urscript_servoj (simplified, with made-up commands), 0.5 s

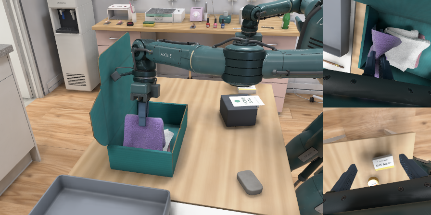R joints 118 94 -121 134 -94 88 -54, 293 -356 929, 1 0 -100, -99 -10 -1, 97. L joints 95 25 -102 59 85 -93 34, 600 251 946, 0 28 -96, 0 -96 -28, 10. Torso joints 380. Base. Camera 371 948 1411, 21 -84 -50, -97 -22 -3
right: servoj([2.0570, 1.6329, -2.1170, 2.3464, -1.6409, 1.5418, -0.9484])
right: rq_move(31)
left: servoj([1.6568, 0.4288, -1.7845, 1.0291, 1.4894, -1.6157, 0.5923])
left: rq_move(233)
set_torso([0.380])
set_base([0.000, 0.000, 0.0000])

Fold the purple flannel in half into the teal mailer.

left: servoj([1.6137, 0.2731, -1.8493, 0.9501, 1.4288, -1.6378, 0.6756])
left: rq_move(241)
set_base([0.000, 0.000, 0.0001])
